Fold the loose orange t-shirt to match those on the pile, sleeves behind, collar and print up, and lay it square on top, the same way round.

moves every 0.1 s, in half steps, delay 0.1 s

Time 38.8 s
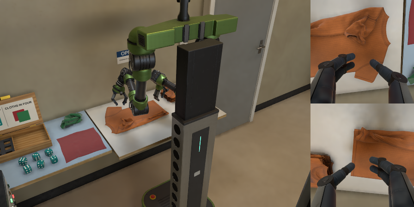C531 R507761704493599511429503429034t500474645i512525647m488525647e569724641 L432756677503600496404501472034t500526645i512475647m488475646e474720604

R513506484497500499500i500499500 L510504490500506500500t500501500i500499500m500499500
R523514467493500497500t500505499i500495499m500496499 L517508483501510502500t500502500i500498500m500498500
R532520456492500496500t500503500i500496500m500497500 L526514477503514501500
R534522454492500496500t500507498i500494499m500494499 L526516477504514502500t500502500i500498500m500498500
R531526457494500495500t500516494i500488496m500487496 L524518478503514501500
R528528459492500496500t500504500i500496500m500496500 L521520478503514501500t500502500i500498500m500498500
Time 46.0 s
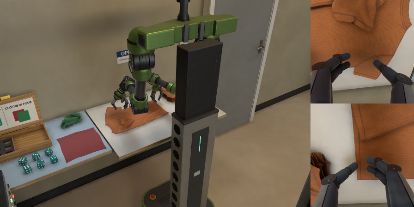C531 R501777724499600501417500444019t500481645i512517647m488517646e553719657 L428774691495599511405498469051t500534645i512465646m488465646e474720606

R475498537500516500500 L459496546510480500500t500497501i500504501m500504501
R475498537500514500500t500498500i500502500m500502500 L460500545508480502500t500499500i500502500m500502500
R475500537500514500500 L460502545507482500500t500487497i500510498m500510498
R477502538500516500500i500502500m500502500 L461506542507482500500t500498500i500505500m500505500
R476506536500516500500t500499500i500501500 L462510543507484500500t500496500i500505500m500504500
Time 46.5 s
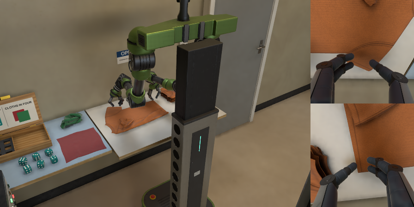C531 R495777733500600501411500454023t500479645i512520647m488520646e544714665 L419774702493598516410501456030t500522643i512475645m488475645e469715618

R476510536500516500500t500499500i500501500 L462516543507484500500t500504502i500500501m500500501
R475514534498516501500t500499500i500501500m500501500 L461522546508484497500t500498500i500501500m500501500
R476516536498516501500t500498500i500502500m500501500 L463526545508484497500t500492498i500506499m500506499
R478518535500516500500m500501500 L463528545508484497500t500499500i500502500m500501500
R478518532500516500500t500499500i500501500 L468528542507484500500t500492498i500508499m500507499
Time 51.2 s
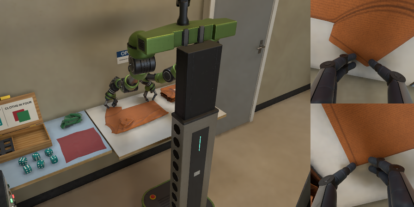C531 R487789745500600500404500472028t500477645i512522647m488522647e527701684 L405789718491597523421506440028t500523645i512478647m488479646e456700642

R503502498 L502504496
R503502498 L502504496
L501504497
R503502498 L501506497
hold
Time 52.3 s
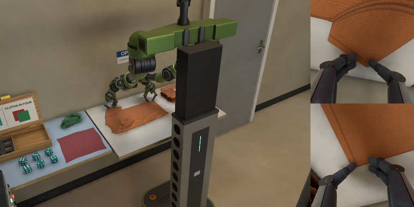C531 R487790745500600500404500472028t500477645i512522647m488522647e526699685 L405790719490597523420506440027t500523645i512478646m488479646e454696645

hold
R502502499t500501501i500498500m500498500 Lt500500501i500500501m500501500
R501504497t500505499i500496499m500496499 Lt500495498i500503499m500504499
R498502497t500514496i500489497m500489497 L504504495t500487495i500509497m500510497
Rt500524489i500481493m500482493 L504502495499500498500t500477490i500517494m500517494
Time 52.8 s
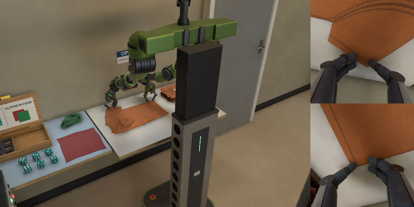C531 R487790745500600500404500472023t500479645i512520646m488519646e526699685 L405790719490597523420506440024t500521645i512480646m488480646e455696645

R497502495t500526486i500478491m500478491 L501502494t500473486i500522491m500522491
R497498495t500519490i500482493m500483493 Lt500480489i500518493m500518493
R497498495t500509497i500488496m500492498 L501498494t500489495i500512496m500511496
R498498497 L502498496t500495499i500507499m500506498
R499500496t500509497m500494498 L502500496t500500502i500502501m500502500
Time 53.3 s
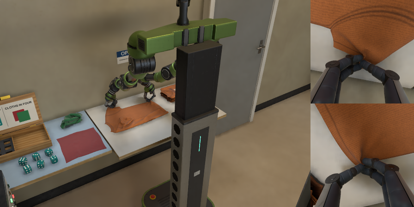C531 R485791745500600500404500472000t500497638i512509643m488503641e525698685 L405791719491597522421506440000t500503638i512493642m488493642e454696646

R497502495t500512494i500485494m500491496 Lt500497500i500505499m500505499
Ri500484494m500490496 Lt500492497i500508497m500509497
R497502495t500516491i500481492m500487494 Lt500488495i500511496m500512495
Lt500485492i500514494m500514493
Rt500517490i500481491 Lt500483490i500516493m500517492
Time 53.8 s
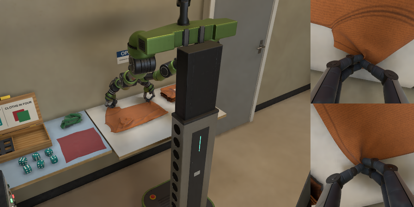C531 R484791745500600500404500472000t500497639i512508644m488501642e522694687 L405791719491597522421506440000t500503640i512493643m488493644e454693647

Rm500488494 Lt500482489i500517492m500518491
R504502495 L501504494
hold
Rm500488493 L503502493
Li500516493
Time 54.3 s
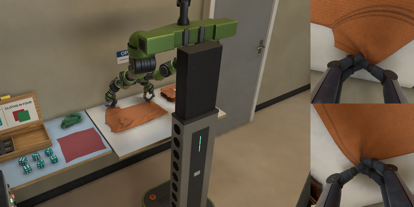C531 R484791745500600500404500472000t500497639i512508644m488501642e522693688 L405791719491597522421506440000t500502640i512495642m488495643e453692649

hold
hold
R504494495504500502500 L504486492502502503500
R504486492508500504500 L505470489505502504500
R508480490512500506500 L509456484509502506500i500516492
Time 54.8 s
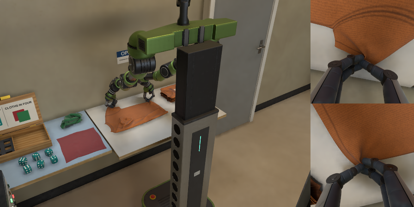C531 R483791745499600501404500472000t500497639i512508644m488501642e523694687 L405790719490597523420506440000t500502640i512495643m488495643e454695646

R510474486513500508500 L511448480509500506500
R511476485513500508500t500517490i500480490 L515450475509500506500
R510478486513500508500 L516454474509500506500
R510482486513500508500 L518458470508500504500
R511482485513500508500 L520460466508500504500
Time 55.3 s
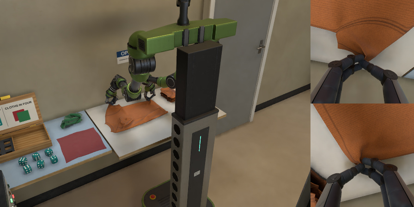C531 R485786742494599510404497472000t500497639i512508644m488501642e533710676 L408780715487595529420507441000t500502640i512495643m488495643e461711631

R512482482513500508500t500518490 L524460461508500504500
R514482481513500508500 L528462456509500506500
R514484478513500508500m500487493 L530464452509500506500
R516484477512500506500t500518489i500479490 L532468448508500504500
R516486477512500506500 L533470446508500504500
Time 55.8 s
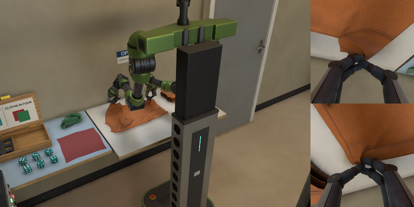C531 R487782739488597520404494471000t500498640i512508645m488501642e541718667 L413771706483592535420507441000t500502640i512495643m488495643e467720618

R516488477513500508500i500478489 L535474444508500504500t500482489
R516490474513500508500m500486492 L533478443509500506500
R518490473513500508500 L537482441508500504500
R518492473512500506500 L537486438508500504500m500517491
R518494473512500506500 L539488437508500504500
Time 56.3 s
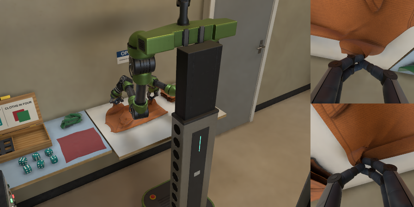C531 R490780734482594529405491470000t500498640i512508645m488501642e549723658 L420766694480589540419508442000t500502640i512495643m488495643e474726602

R518496473513500508500 L537492438509500506500t500486493i500513494m500514494
R518496473513500508500 L537496438509500506500t500491496i500509496m500509496
R518498473513500508500 L537500438508500504500t500496499i500505498m500505498
R518500473513500508500 L538504439508500504500i500505498
R516502474513500508500 L537508441508500504500m500506498
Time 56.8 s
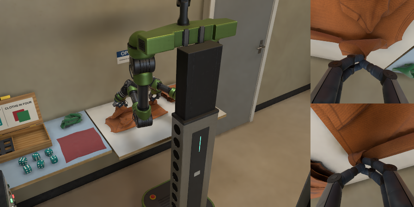C531 R494779729478590537405489470000t500498640i512508645m488501642e558727651 L427765682477586546419509442000t500502640i512495644m488495644e480729585

R516504474513500508500 L537512441508500504500i500506498
R516504477512500506500 L535516444508500504500
R516506477512500506500 L531518447508500504500t500495498
R510504483 L523514462505500504500t500494498i500507497m500507497
R506502491
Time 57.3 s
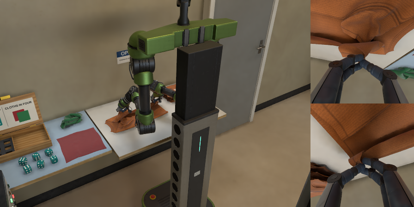C531 R497780724473585545406487468000t500498640i512508645m488501642e566729644 L435768670474582551419510442000t500503641i512494645m488494645e485729568

R502500499501500502500
hold
Lm500508497
hold
hold
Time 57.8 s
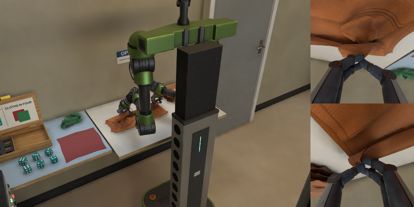C531 R497780723472584546406486468000t500498640i512508645m488501642e567729643 L436769667473582551419509443000t500503641i512494645m488494645e485729565

Lt500493497i500508497
L502500499
hold
hold
Lm500509496
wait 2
R504500492502500503500 L506506488504500502500
R508502487505500504500 L512514482
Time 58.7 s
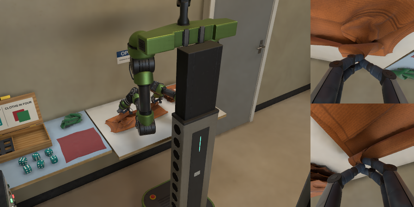C531 R497780723472584546406486468000t500498640i512508645m488501642e567729643 L436769667473582551419509443000t500503642i512494645m488494645e485728565

R512504482508500504500 L516522474505500504500
R515506483508500504500 L516522474505500504500
R513506484508500504500 L516524474506500505500
R513508484506500505500 L516526477
R513508484505500504500 L514528478504500502500
